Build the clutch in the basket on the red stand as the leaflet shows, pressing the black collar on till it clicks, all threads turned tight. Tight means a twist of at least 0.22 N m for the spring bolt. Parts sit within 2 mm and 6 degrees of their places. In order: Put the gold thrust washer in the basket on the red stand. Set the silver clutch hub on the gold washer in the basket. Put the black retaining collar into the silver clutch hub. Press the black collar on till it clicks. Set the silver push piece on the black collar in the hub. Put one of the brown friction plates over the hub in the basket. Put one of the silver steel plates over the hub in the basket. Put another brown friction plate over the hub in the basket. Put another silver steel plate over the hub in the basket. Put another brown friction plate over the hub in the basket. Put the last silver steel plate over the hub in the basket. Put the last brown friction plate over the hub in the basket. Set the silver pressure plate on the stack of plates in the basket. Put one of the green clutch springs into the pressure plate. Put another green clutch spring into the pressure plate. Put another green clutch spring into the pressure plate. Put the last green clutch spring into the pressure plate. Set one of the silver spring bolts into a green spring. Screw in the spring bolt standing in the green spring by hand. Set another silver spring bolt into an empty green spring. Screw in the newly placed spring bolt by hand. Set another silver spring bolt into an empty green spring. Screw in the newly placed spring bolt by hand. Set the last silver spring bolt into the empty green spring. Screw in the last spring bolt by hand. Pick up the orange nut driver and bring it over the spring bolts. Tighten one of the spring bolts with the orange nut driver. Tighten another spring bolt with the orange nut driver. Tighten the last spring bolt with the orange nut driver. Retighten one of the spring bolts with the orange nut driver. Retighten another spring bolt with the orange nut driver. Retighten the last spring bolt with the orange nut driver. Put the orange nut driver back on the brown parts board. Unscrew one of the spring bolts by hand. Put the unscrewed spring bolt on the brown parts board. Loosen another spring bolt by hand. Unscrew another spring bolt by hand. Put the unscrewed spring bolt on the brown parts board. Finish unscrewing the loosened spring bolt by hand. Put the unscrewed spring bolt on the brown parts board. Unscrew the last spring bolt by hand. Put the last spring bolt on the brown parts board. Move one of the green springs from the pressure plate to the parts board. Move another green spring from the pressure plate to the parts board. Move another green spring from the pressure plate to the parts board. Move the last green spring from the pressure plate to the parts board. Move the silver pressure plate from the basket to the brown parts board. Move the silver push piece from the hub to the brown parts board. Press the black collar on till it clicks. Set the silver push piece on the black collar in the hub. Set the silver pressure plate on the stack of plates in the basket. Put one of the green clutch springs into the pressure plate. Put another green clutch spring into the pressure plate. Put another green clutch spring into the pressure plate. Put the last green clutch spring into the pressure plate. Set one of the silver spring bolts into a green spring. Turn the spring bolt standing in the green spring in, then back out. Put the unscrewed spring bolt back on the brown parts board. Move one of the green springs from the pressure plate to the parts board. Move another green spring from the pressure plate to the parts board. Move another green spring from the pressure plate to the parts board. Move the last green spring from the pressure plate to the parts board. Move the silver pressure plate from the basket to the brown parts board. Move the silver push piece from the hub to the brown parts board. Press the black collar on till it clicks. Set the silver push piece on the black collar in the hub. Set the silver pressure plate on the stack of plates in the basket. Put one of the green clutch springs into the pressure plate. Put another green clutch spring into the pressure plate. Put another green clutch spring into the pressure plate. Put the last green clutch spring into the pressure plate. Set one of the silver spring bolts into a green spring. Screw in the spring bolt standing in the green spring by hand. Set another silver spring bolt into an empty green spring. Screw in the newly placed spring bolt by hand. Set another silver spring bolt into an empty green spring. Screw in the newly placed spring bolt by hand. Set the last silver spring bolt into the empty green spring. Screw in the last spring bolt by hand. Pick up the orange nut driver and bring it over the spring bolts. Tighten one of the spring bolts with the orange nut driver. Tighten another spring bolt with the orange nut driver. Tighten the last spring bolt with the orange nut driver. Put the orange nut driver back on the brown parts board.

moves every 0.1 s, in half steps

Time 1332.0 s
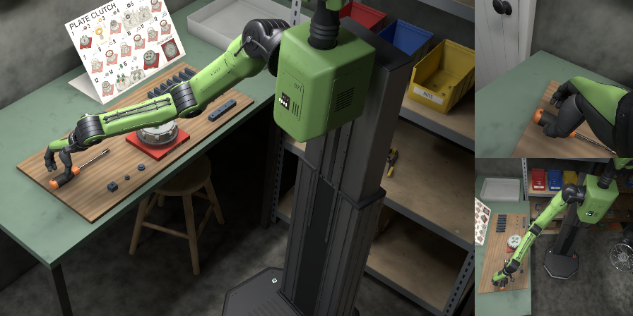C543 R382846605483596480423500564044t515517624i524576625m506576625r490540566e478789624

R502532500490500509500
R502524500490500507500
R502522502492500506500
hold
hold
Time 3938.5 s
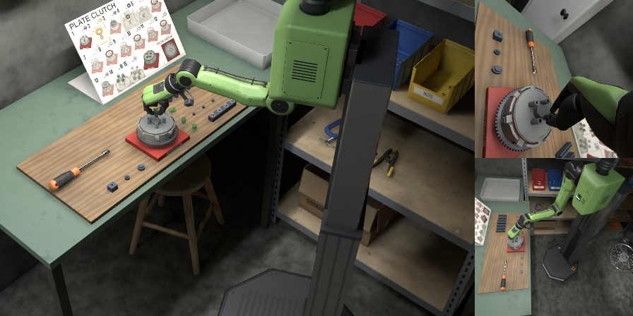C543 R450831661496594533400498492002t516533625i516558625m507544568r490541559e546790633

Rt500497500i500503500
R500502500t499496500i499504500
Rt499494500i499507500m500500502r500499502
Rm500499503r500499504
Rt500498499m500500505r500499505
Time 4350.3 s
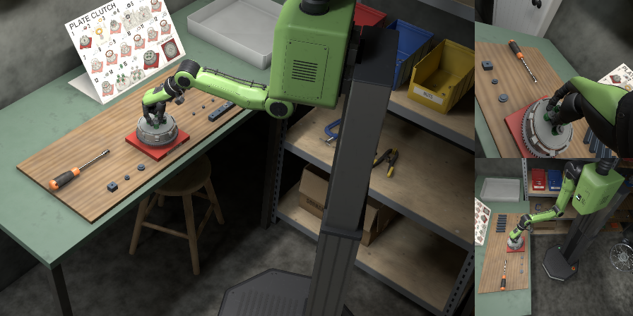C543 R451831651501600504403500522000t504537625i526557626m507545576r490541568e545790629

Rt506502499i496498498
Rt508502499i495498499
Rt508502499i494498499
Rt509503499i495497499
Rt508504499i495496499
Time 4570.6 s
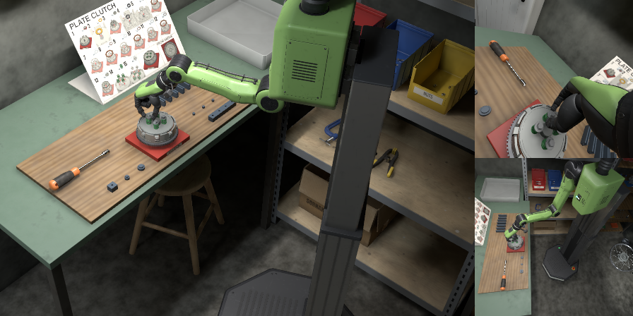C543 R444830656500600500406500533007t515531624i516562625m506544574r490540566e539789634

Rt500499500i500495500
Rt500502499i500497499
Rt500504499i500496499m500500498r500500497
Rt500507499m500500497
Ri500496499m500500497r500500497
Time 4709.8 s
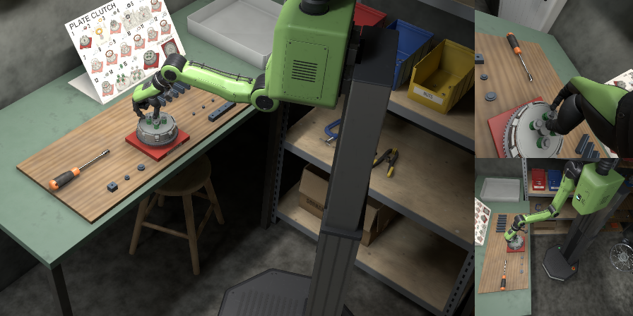C543 R444831656508599509402506517012t512527624i519564626m507545576r490541568e535788633

Rt488507500i511494500
Rt495507500i505493499
Rt501507500i499493499
Rt504507499i495493499
Rt505505499
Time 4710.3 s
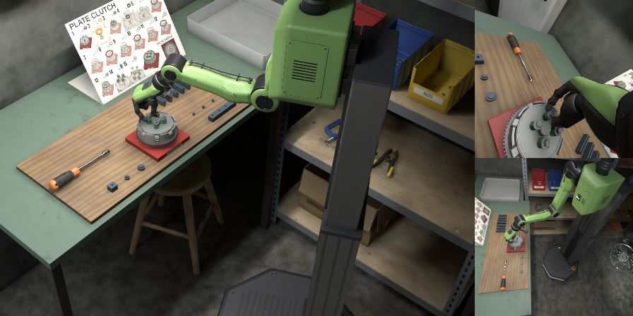C543 R444831656508599509402506517000t504537624i527555625m507545576r490541568e535788633

hold
Rt504501500i497497499
Rt505501500i496498498
Rt507500499i496498498
Rt508500499i495498498
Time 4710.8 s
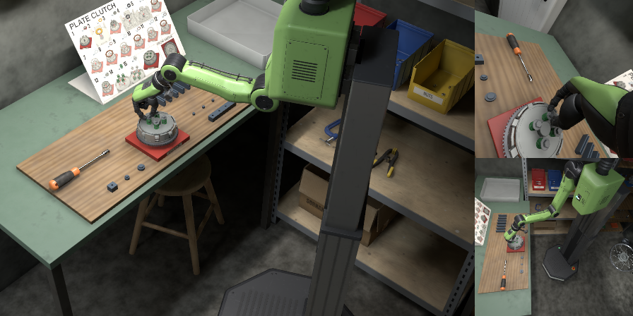C543 R444830656508599509402506517000t507536623i522557625m507545576r490541568e535788633

Rt509500499i495498498
Rt508501500i495497499
Rt507502499
Rt504497501i498502501
Rt503495500i499504500
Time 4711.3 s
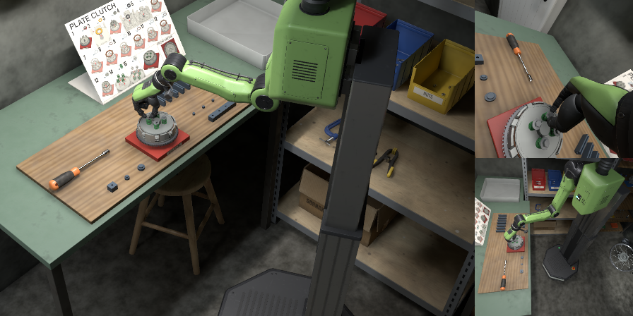C543 R444830656508599509402506517004t514533624i516559625m507545576r490541568e535788633

Rt502493501i499506500
Rt499495500i501504500
Rt493498500i506502500
Rt488503500i511497500
Rt487506500i512494500
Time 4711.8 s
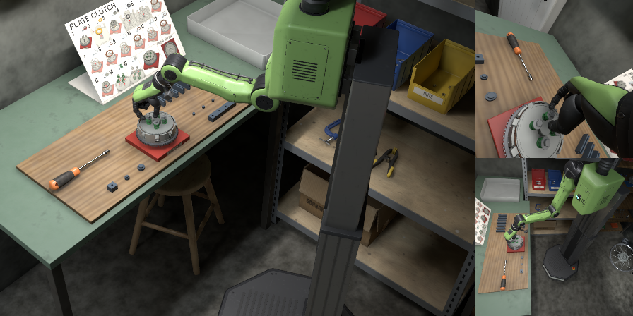C543 R444831656508599509402506517010t506529624i524562625m507545576r490541568e535788633

Rt492507500i507493500
Rt499507500i501494499
Rt503508499i497493499
Rt505507499i496494498
Rt505503500i497496499
Ri497497499
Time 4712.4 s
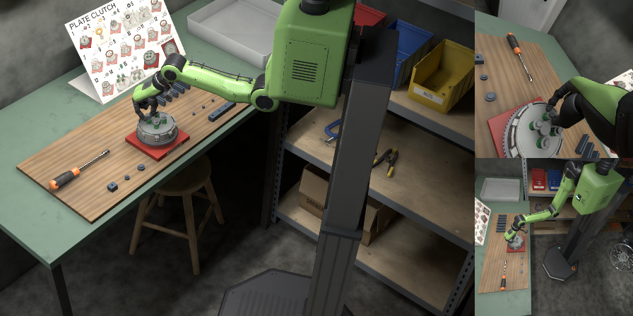C543 R444831656508599509402506517000t505537624i526555625m507545576r490541568e535788633

hold
hold
Rt505501500i498497499
Ri497498499
hold
Rt505501499
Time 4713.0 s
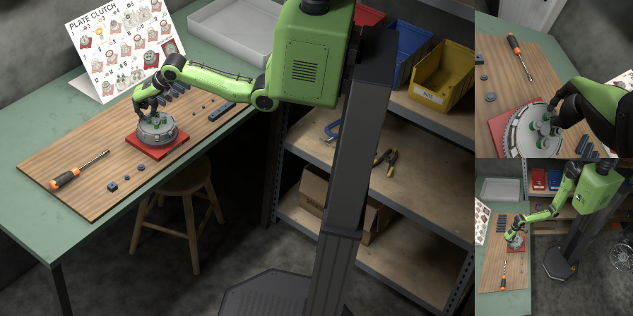C543 R444830656508599509402506517000t506536624i523557625m507545576r490541568e535788633

hold
Rt500497500i501502500
Rt497495501i502504500
Ri503504500
Rt497497500i503502500
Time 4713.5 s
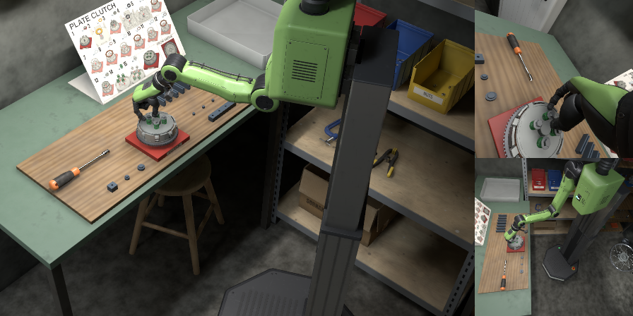C543 R444831656508599509402506517007t505531625i525561625m507545576r490541568e535788633

Rt497501500i504499500
Rt496503500i504497500
Rt497504500i502496500
Rt498505499i499496499
Rt502506499i497495499
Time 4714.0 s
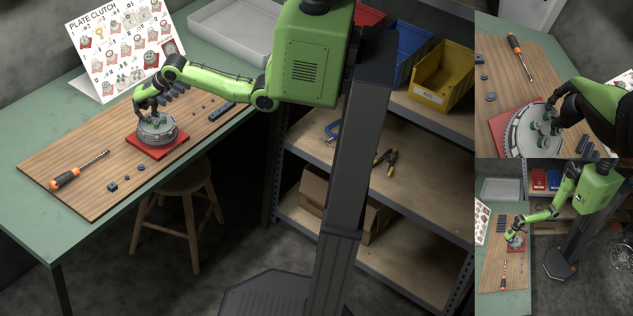C543 R444831656508599509402506517000t502535624i528556625m507545576r490541568e535788633

Rt504506499i495494499
Rt505503500
Rt504502500
Ri498496499
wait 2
Rt504501500i498497498
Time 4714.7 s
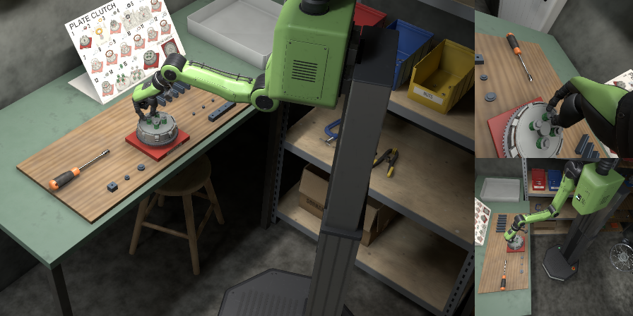C543 R444831656508599509402506517000t505538624i525556626m507545576r490541568e535788633

hold
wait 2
Rt503502500
Rt500499500i501499499
Rt497496500i503502500
Rt497494500i503503500
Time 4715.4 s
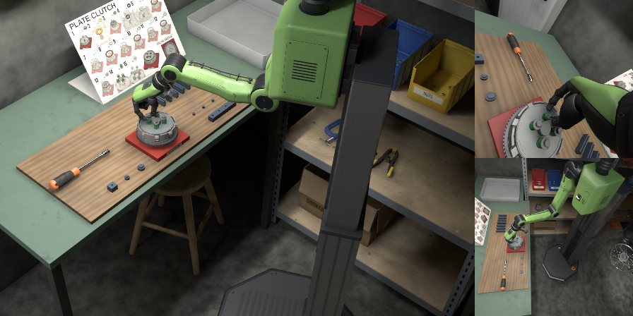C543 R444831656508599509402506517001t504535624i526558625m507545576r490541568e535788633

Rt500494500i500505500
Rt506494500i495506500
Rt510493500i491505500
Rt510495500i490503500
Rt499501500i501500500
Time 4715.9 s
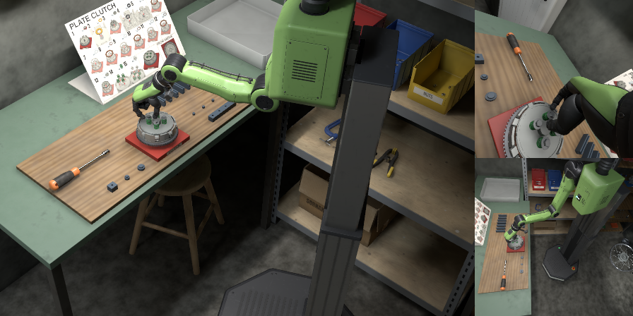C543 R444831656508599509402506517012t513527624i517564625m507545576r490541568e535788633

Rt502501500i497502500m500499498r500499498
Rt502500500
Rt504504500i495501500
Ri498498500r500500499
Ri500497500m499500500
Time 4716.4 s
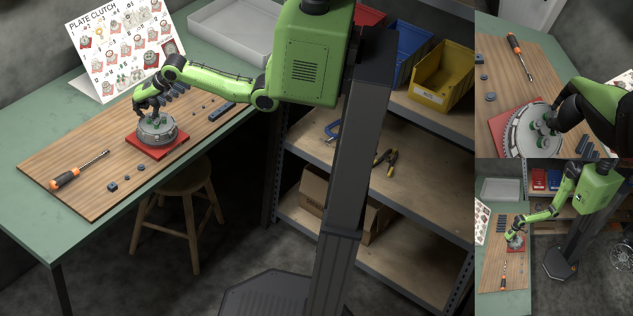C543 R444831656508599509402506517008t515531624i515565625m507544574r490540566e535788633

Rt500499500i500496500
Ri500496500
Ri500496500
Ri500496500
Rt501500500i500499500
Rt501504499i501497499m500500499r500500499
Rm500500497r500500497
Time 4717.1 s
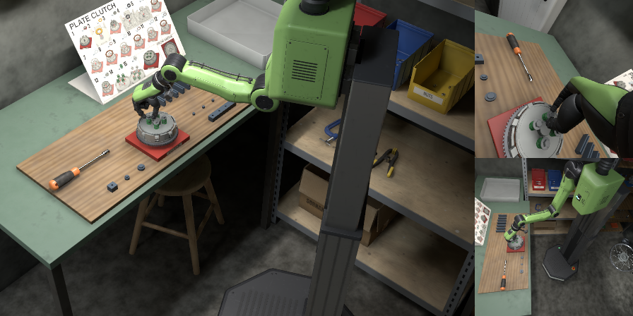C543 R444831656508599509402506517006t515531624i516560625m506544574r490540566e535788633

Rt501505499i501496499
Rm500500497r500500497
Rt500503500i500496499m500500497r500501498
Rr500501498
Rm500500498
hold
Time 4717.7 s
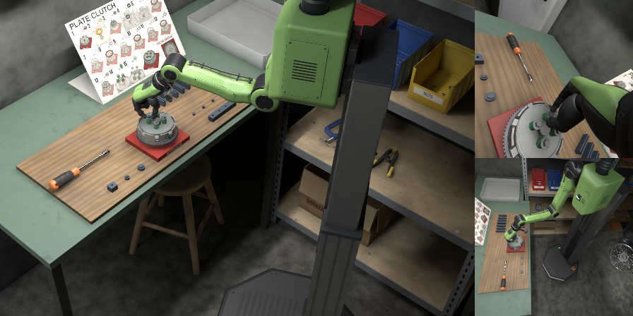C543 R444831656508599509402506517006t515531624i516560625m506544569r490541561e535788633

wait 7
Rt500502499i500498499m500500501r500500501
Rt500496500i500504500m500500502r500500502
Rt499495500i501505500m500500503r500500503
Rt494497500i505503500m500500503r500500503
Rt490501500i510499500m500500503
Rt488506500i512495500r500500502
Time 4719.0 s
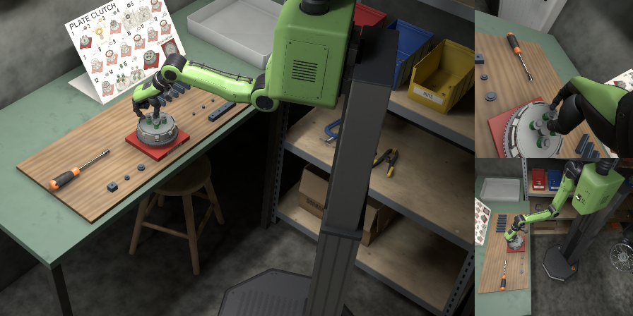C543 R444831656508599509402506517011t509528624i521563625m506544573r490541565e535788633

Rt491507500i508493500m500501502
Rt497507500i502493500r500500502
Rt501507499i497493499
Rt504507499i495493498m500500501
Rt505504500i496496499
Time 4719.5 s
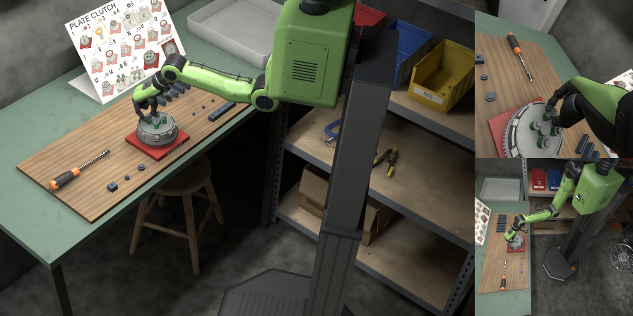C543 R444831656508599509402506517000t504537624i527555625m506545575r490541567e535788633

hold
Rt505501500i498497499m500500501r500500501
Ri498497499
Rt505501500i497497499
Rt506501499i497497498
Ri497497498
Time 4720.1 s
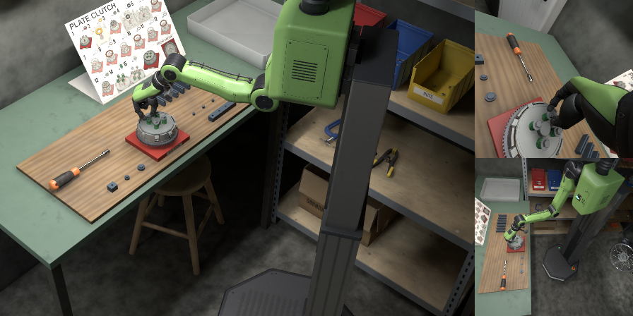C543 R444831656508599509402506517000t506536624i523557626m506545576r490541568e535788633

Ri497497498
Rt505501500
Rt502496501i500501500
Rt500494501i502504500
Rt499493501i502504500
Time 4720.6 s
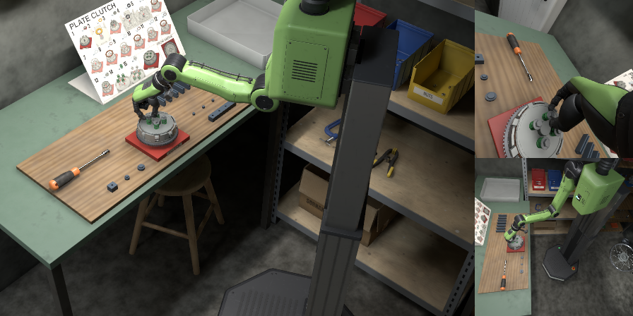C543 R444831656508599509402506517006t508531624i522561625m506545576r490541568e535788633

Rt497497500i503502500
Rt495500500i504499500
Rt494504500i506496500
Rt495505500i505496500
Rt498506500i502495500
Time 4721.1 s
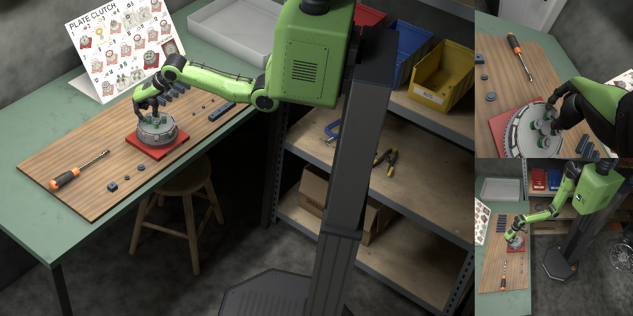C543 R444831656508599509402506517004t503532625i529558625m506545576r490541568e535788633

Rt501507499i498495499
Rt503507499i495493499
Rt505504500
Rt504502500i497496499
hold
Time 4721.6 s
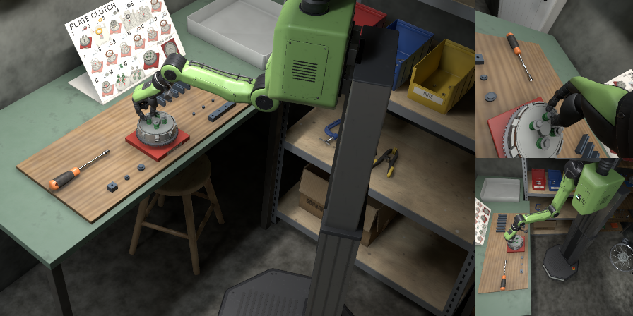C543 R444831656508599509402506517000t505537625i526555626m506545576r490541568e535788633

Ri498497498
Rt504502500
Ri498497499
Ri498497499
hold
Rt504501500i498497499
Rt500498500i499500500
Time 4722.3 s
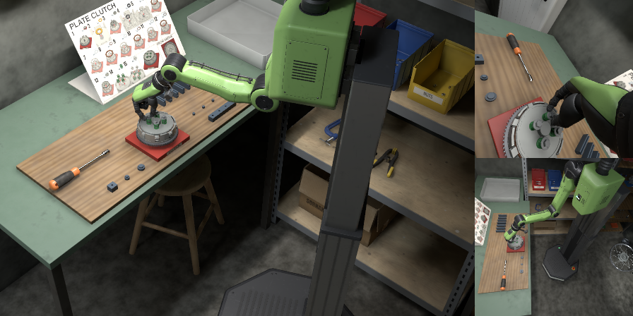C543 R444831656508599509402506517000t505536625i524556626m506545576r490541568e535788633

Rt499496500i501502500
Rt497495500i503503500
hold
Rt497499500i503501500
Rt497501500i503499500
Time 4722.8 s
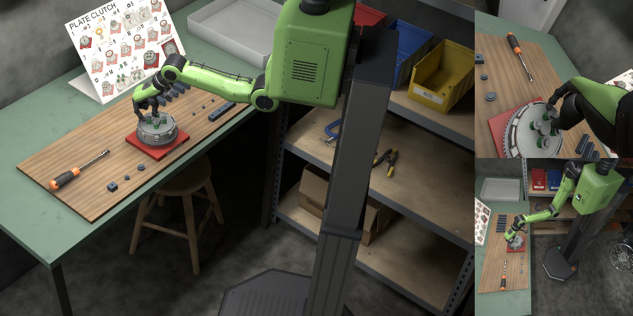C543 R444831656508599509402506517004t503532625i528559626m506545576r490541568e535788633

Rt496502500i502498500
Rt498502499i501497499
Rt500504499i498496499
Rt503505499i496494499
Rt505505500i495494499
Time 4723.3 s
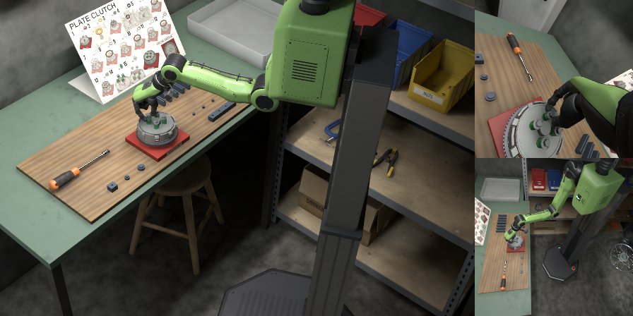C543 R444831656508599509402506517000t504537624i527555625m506545576r490541568e535788633

Rt505503500i497496499
hold
Ri498497499
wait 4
Rt504501500
hold
Rt502502500
Rt499499500i501500499
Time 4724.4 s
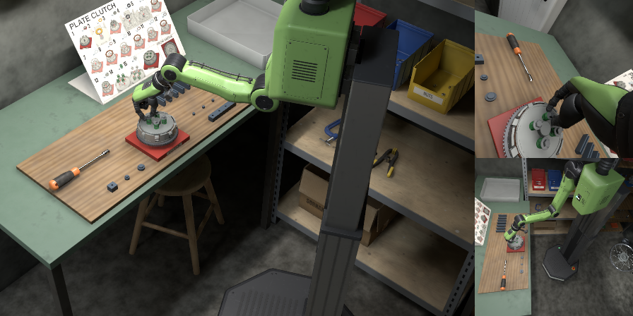C543 R444831656508599509402506517000t505537624i526556626m506545576r490541568e535788633

Rt496496500i503503499
Rt497495500i502504500
Rt501494500i498505500
Rt506493500i493506500
Rt510493500i490505500
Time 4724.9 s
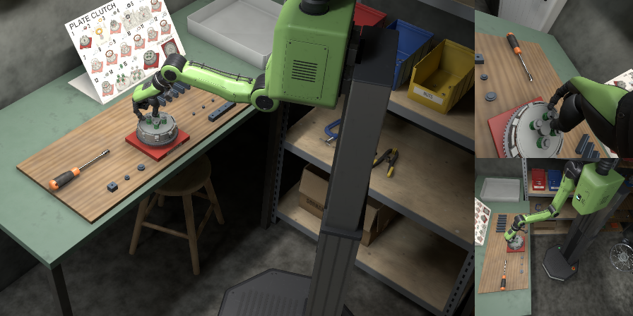C543 R444831656508599509402506517009t507530624i523562625m506545576r490541568e535788633

Rt499500500i501500500
Rt500501500i499501500m500500499
Rt505500500i495502500m500499498r500499498
Ri493503500
Rt505507500i495499500
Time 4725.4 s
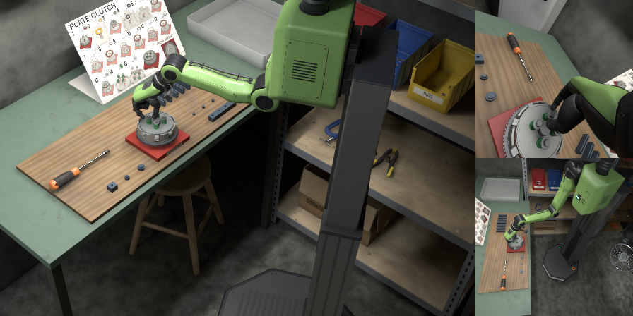C543 R444831656508599509402506517011t514529624i516565625m506544574r490540566e535788633

Rt502506500i499497500
Ri500496500
Rt500499499i500495500
hold
Rt501503499i500499499
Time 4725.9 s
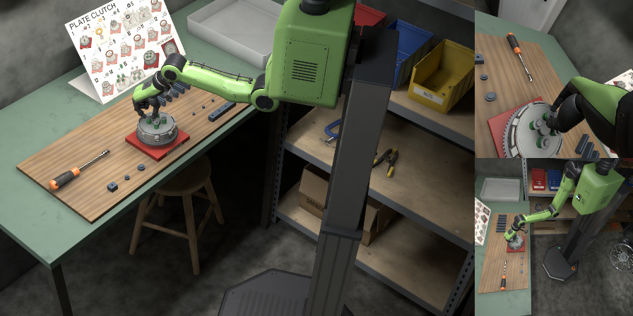C543 R444831656508599509402506517006t514531624i515561626m506544574r490540566e535788633

Rt501508499i500498499m500500498r500500498
Rm500500497r500500497
Rt501506499m500500497r500500497
Ri501497499m500500497r500500497
Rm500500497r500501498
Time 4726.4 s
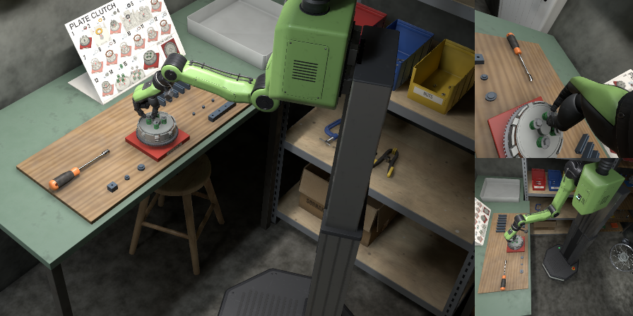C543 R444831656508599509402506517004t515533624i516561625m506544570r490540562e535788633

Rr500501498
Ri500497499
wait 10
Rt500503499m500500501r500500501
Rt500497500i500503500m500500502r500500502
Rt500495500i501505500m500500503r500500503
Rt496497500i504504500m500500503
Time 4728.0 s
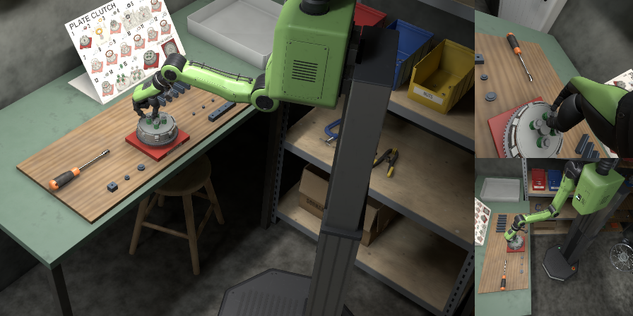C543 R444831656508599509402506517008t515531624i516563625m506544571r490541563e535788633

Rt491501500i509500500m500500503r500500502
Rt488505500i511495500r500500502
Rt490506500i509494500m500501502
Rt496507500i503494500r500500502
Rt501507499i498494499
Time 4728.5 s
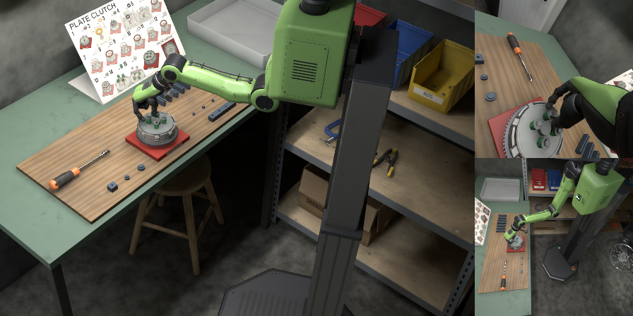C543 R444831656508599509402506517001t502535625i529559625m506545574r490541565e535788633

Rt505507499i496493498m500500501
Rt506504500i496495499r500500501
Ri497497499
Rt505502500i497498499m500500501
Rt506501500i496498499
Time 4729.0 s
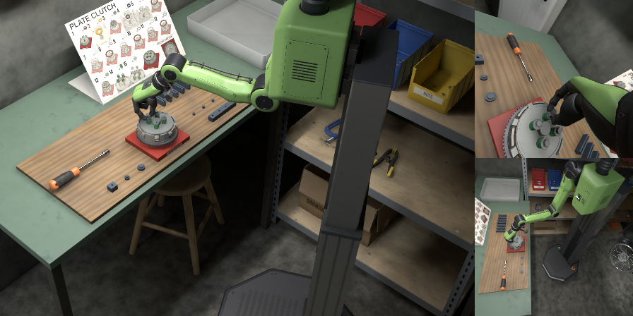C543 R444830656508599509402506517000t505539624i524557625m506545576r490541567e535788633

Rt508501499i496499499
Rt509500499i496499499
Rt509501499i496498499
Rt509501499i496498499
hold
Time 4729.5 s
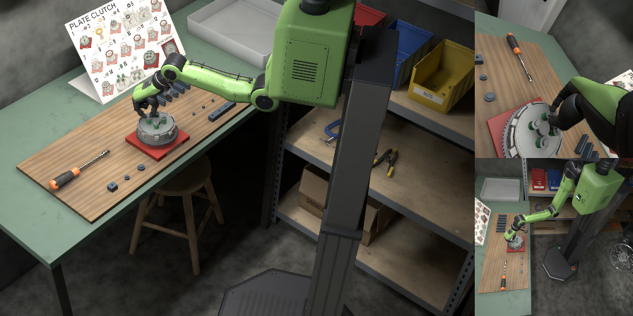C543 R444830656507599509402506517001t512536624i517558624m506545576r490541567e535788634

Rt505497501i498503501
Rt504495501i499506501
Rt503494501i498507501r500500501
Rt499496500i501504500
Rt493499500i507501500
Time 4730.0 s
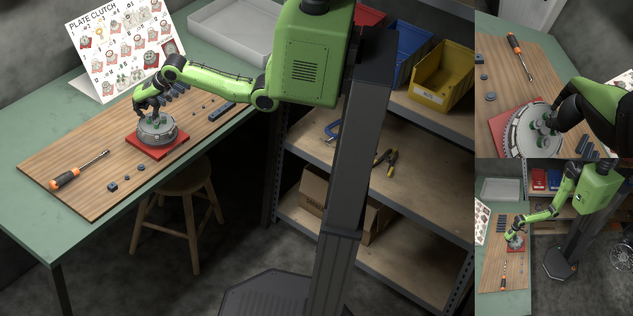C543 R444831656508599509402506517010t514530625i516565625m506545576r490541568e535788633

Rt488503500i511497500
Rt488506500i512494500
Rt493507499i506493499
Rt500507500i501493499
Rt503507499i496493498
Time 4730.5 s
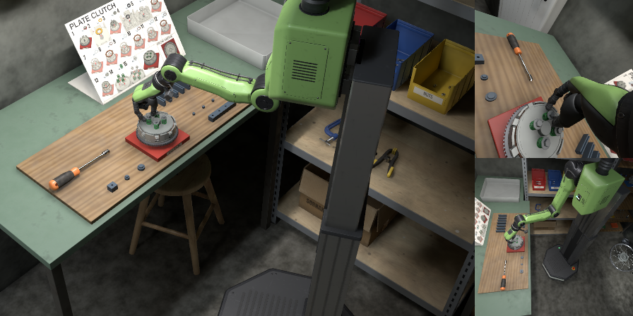C543 R444831656508599509402506517000t503537625i528557625m506545576r490541568e535788633

Rt505506500i495494499
Rt505503500i496497500
Rt505502500i497498499
Rt506502499
Rt507501499i497498498
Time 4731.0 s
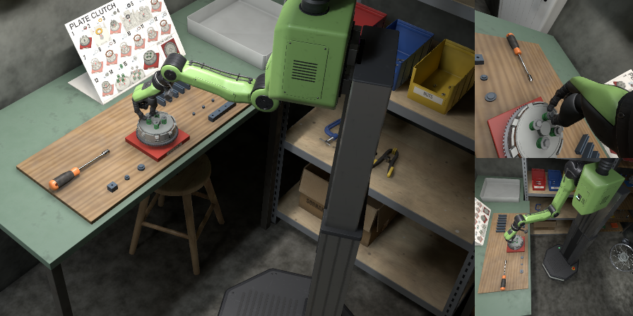C543 R444830656508599509402506517000t505538624i524557625m506545576r490541568e535788633

Rt508501499i495498499
Rt509501499i495498499
Rt509502499i495498499
Rt509502499
hold
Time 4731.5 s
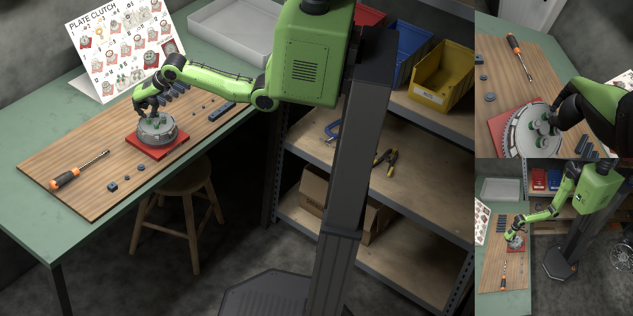C543 R444830656508599509402506517001t513535624i516559625m506545576r490541568e535788634

Rt504496501i499504501
Rt503494501i499507501
Rt501494501i499506500
Rt495497500i504503500
Rt489501500i509498500
